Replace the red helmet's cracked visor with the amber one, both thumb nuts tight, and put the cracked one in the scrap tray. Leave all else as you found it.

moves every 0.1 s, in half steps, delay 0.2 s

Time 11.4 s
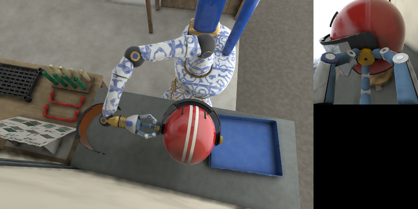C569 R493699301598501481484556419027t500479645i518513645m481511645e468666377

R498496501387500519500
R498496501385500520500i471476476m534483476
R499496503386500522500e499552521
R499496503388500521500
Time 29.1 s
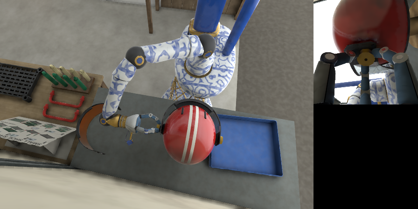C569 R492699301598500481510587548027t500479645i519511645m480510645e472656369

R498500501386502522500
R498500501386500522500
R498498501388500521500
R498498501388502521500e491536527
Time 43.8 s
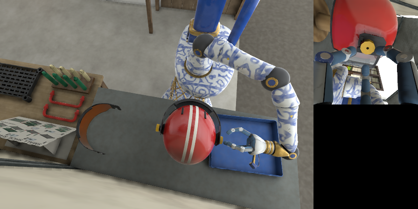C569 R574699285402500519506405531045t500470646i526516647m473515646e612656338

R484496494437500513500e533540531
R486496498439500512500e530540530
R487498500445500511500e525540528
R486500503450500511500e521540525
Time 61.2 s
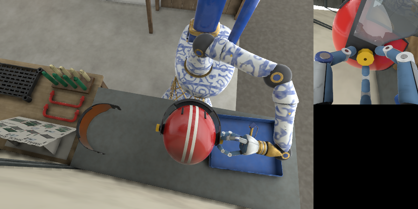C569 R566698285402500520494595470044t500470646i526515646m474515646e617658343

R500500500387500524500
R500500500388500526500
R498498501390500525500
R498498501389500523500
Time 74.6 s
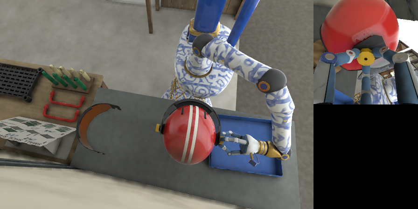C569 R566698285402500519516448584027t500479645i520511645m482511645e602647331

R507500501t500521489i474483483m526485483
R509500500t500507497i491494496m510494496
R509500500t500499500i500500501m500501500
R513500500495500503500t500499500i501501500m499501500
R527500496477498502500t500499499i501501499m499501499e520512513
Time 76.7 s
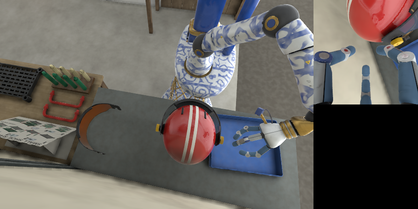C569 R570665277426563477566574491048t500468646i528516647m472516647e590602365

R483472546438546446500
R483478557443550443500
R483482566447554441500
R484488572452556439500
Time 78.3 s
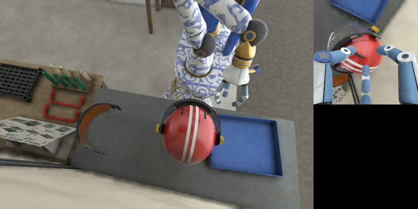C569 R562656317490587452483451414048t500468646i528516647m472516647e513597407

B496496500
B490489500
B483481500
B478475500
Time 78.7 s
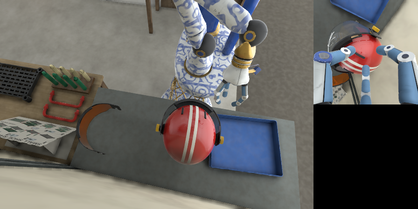C569 R561656319490588453483452414048t500468646i528516647m472516647e511596409

B474470500
B472468500
B472468500
B474470500
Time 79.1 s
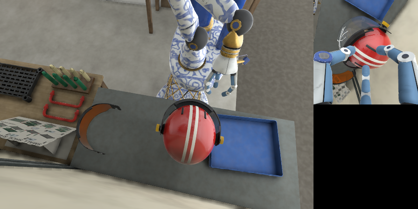C569 R549656334490587452483451414048t500468646i528516647m472516647e502596422

B478474500
R500500500 B483480500
B489488500
hold
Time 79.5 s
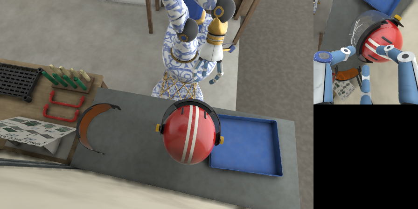C569 R542656344490587452483451414048t500468646i528516647m472516647e493597433

hold
hold
hold
hold
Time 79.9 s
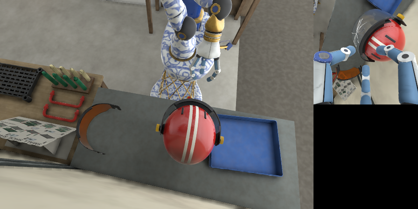C569 R541656345490587452483451414048t500468646i528516647m472516647e492597435

hold
R496520487
R492542470
R488564457500502500500
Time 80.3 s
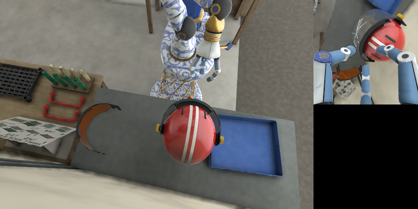C569 R541658344490587452483451414048t500468646i528516647m472516647e493596434

R486574449e544478467
R485578447499502498500e551476459
R487572451e558476459
R490556465e553482467
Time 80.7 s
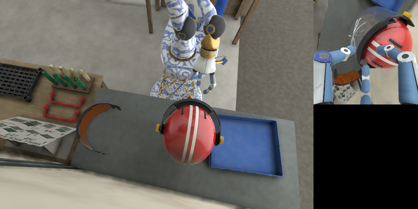C569 R538674332490588453482452414048t500468646i528516647m472516647e502591428

R493542481e540490478
R496532493e529494486
R498526496e520496490
R500522500500502500500
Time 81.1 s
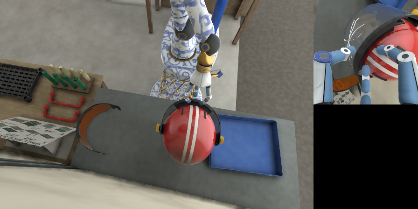C569 R537683328490587453482451414048t500468646i528516647m472516647e512588422

R498520501
R500512500
R500504500
hold
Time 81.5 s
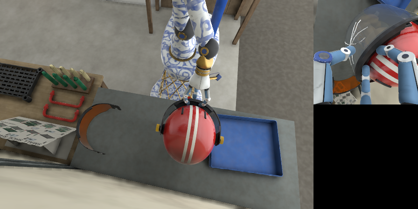C569 R537686328490587453481451415049t500468646i528517646m472517647e515588421

Rm499499500
Rt500510500i492494500m508495500
Rt500513502i493494502m508494502
Rt500514501
Rt500516498i497496501m503496501
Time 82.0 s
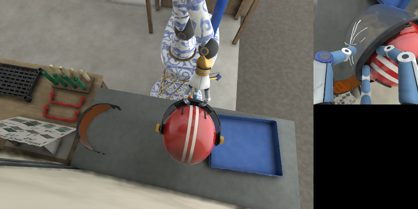C569 R537686328490587452481451415040t500475647i525516647m475516647e515588421

Rt500519495i499496500m501496500
Rt500521493i500495500m499495500
Rt500522492i501494500
Ri502493500m498493500
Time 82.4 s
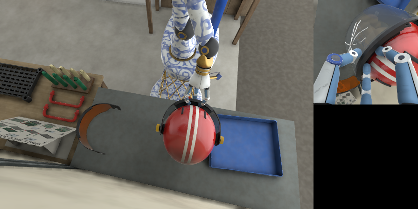C569 R537686329490587452481451415035t500483649i524518649m476518649e514588421

hold
hold
R498506496500500500500
R499506503496500502500
R499506507494500501500
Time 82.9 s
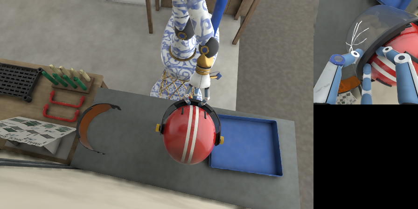C569 R537686329490587452481451415035t500485649i525519649m475518650e514588422

R502504508492500502500
R501498506494500501500
R500488504496500502500
R499478503
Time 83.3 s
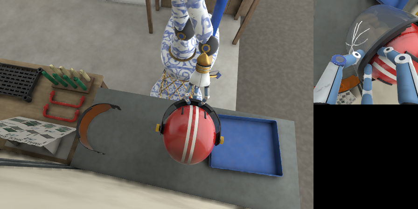C569 R537686331489584448482447417035t500488648i525521650m475520650e513588424

R502472504502500499500
R500464504504500498500
R499458503504500500500
R501450502506500499500e466510508
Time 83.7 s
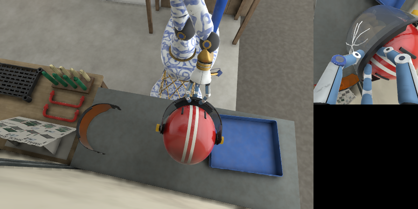C569 R537681331489585448482447417035t500488648i525521650m475520650e508590426

R504440507e461512510
R505424520498500501500e452518525
R509410531488500503500e452524539
R515404540480500505500e457526545
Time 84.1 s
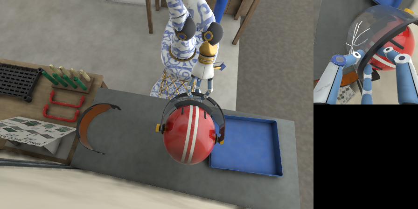C569 R538668334489586450482449416035t500488648i525521650m475521650e499592429

R526408541478500504500e472518538
R555428527478500506500e506498513
R584454508482500504500e544478485
R604482489488500503500e573466467
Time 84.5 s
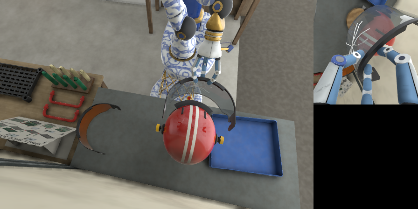C569 R546648341487577437484436425035t500488648i525521650m475520650e494596436

R608498479490500503500e586464458
R608504476492500502500e593470454
R608504476491500500500e593478457
R608504476491498500500
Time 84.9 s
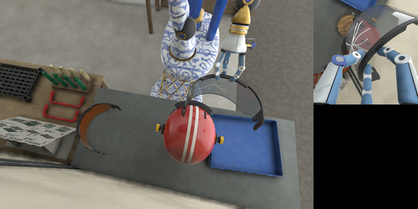C569 R569647337485573433485431429035t500488648i525521650m475520650e511589428

R608506474492498502500
R608506474494498501500
R607508472493498499500
R600520467493498499500
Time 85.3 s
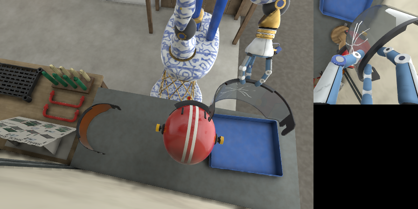C569 R592648332484569430486428432035t500488648i525521650m475520650e532587420

R590536461
R566558452502494499500
R543576446505492497500
R517588443510492497500
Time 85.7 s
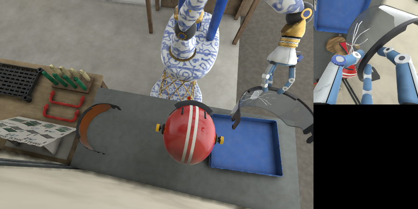C569 R608656325485569429487427433035t500488648i525521650m475520650e551590411

R502594445512492497500
R496598451513492496500
R494600461518494496500
R497598475524496495500
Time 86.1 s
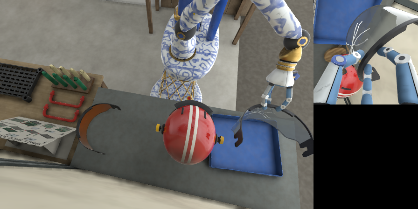C569 R611676314490575434489434426035t500488648i525521650m475520650e560594403

R496592487526498494500
R497574495522498496500
R497552499518498496500
R498528501510500497500
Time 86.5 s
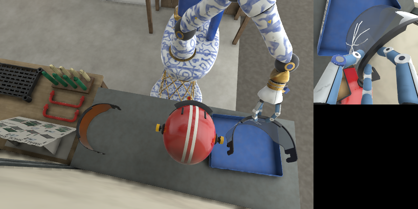C569 R611695311493585448489447416035t500488648i525521650m475521650e565600393

hold
hold
hold
hold
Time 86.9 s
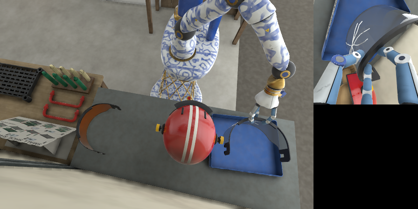C569 R610699311494587452489451413035t500488648i525521650m475520650e566601390

hold
R504522503498500501500
R506546504496502500500e531516500
R505560502e538522497
R501560502
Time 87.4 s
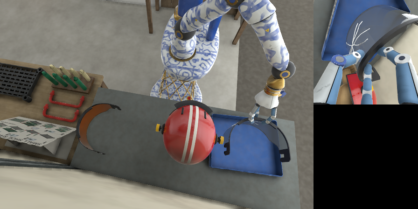C569 R611702311494587451489451414035t500488648i525521650m475521650e569603390

R498548501
R499534503
R498524501
R500518500
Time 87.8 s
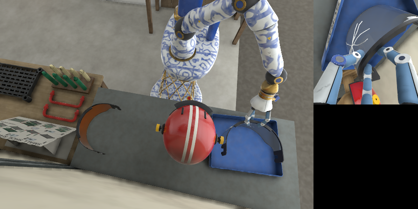C569 R611714311493587451488450414035t500488648i525521650m475520650e574607389

R500510500
hold
hold
Rt500512495i501493500m499493500
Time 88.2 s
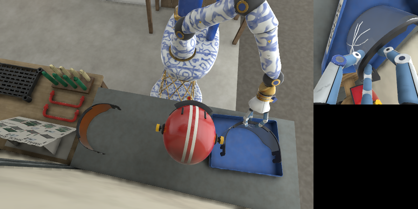C569 R611717311494586450488450414035t500489648i525521650m475521650e575608388

R500502500t500504498i500497500m500497500
Rt500499500i501500500m499500500
Rt500498500
R502498499t500498500i503500500m497500500
R502494499t500497500m496500500
R500486500t500493499i506500499m494500499
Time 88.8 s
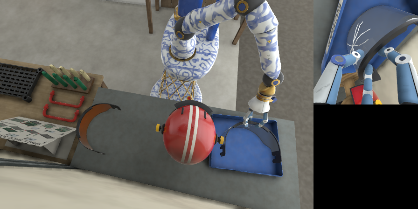C569 R611716311493586450488450414039t500486648i526523650m475523650e575608388

R500476500t500482498i508499498m493499498
R500458500501496502500t500482498i508500497m493499497
R497438499501492506500t500488499i504498498m497498498
R486416503499486507500i500498499m500497499
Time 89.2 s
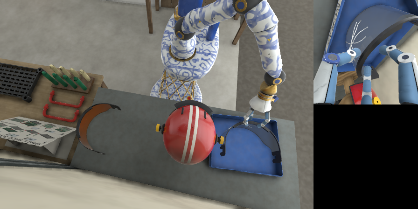C569 R611710311494587450490450414057t500469647i534522648m467521648e573606389

R471402505499482507500i497497499m503497499
R441408511495480507500i495497499m504496499
R416422514492480506500i495496500m504497500
R401432517492480506500m503498500
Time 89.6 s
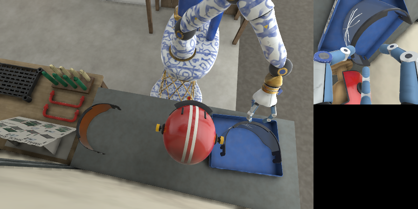C569 R605693312495585448502448415055t500467647i532519647m469518647e560596395

R398436519490480507500i498498500
R398438519490480507500
R398436519490480507500
R395438518490480507500
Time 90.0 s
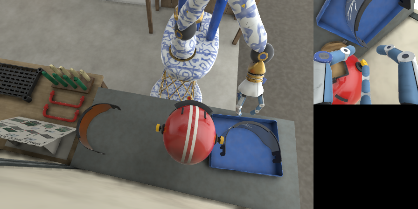C569 R584679316501581441517442420050t500467647i528516647m472516647e541588409

R394442516491480509500
R393446514491480509500
R390452511493480508500
R386464509495478507500e418518555
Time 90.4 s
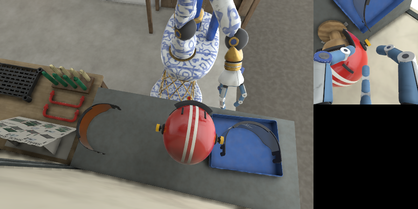C569 R562666319506576436532438429049t500467647i528516647m472516647e524587426

R384474503496476506500e408524540
R381486498501476506500e406528526
R379496494503476505500e405532511
R380510492504476505500e403538498
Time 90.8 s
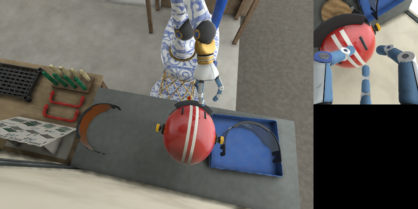C569 R537660320514575435546437437049t500467647i528516647m472516647e505591435

R380520487507474505500e402544486
R385532483510474506500e404552471
R389542478512474505500
R392550475512472505500
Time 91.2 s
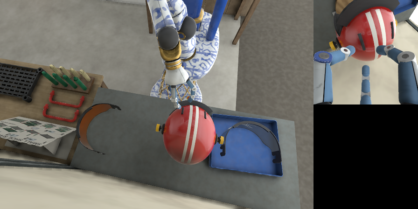C569 R512665318523578443559442444049t500467647i528516647m472516647e483601433

R394556474513472505500
R394558474512472503500
R396558473512472503500
R396558473512472503500
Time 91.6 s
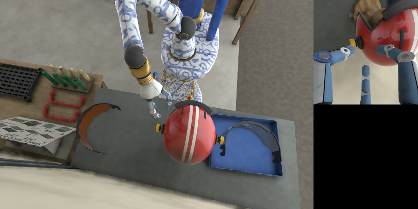C569 R490677313533584456571447453049t500467647i528516647m472516647e465617422

R395558471511472504500
R395558471510472502500
R395556471509472500500
R397554472509474500500
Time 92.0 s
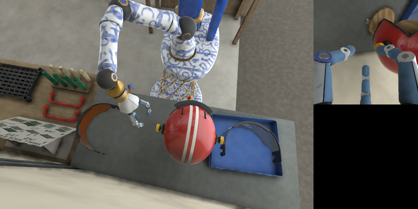C569 R469690308541587472580451465049t500467647i528516647m472516647e456634406

R405550475509476500500
R426540480506482499500
R446528486504486500500
R468512493
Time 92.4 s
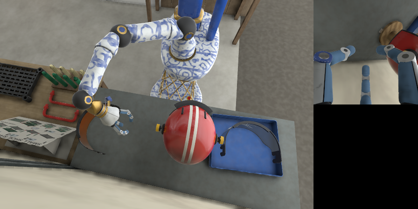C569 R451702304547587486584450476049t500467647i528516647m472516647e456650386

hold
hold
hold
hold
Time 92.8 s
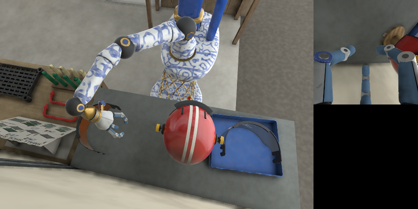C569 R447704303547587488585451479049t500467647i528516647m472516647e458653381

hold
R499496498
R499496498
hold
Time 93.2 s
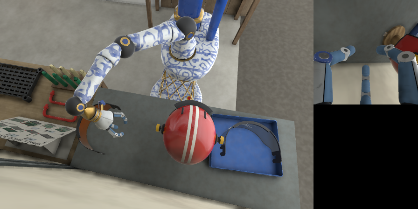C569 R447703303547587488585451478049t500467647i528516647m472516647e459653381

hold
B500498500
B500492500
B500483500
B500473500
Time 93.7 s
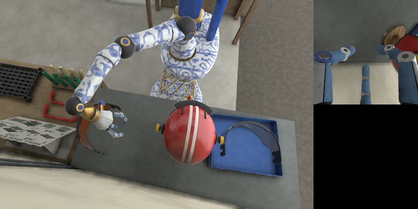C569 R447703303547587488585452478049t500467647i528516647m472516647e457653381

B499465500
B499458500
B499453500
B499449500
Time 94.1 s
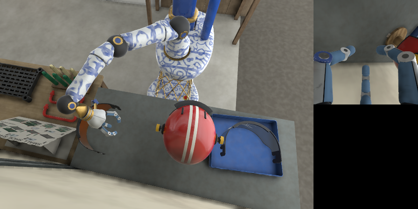C569 R435703305547587488585452478049t500467647i528516647m472516647e444653384

B499448500
B499448500
B499450500
B500453500
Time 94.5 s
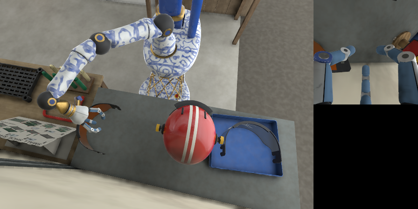C569 R414703310547587488585451478049t500467647i528516647m472516647e423653389

B500458500
B499464500
B499472500
B500482500
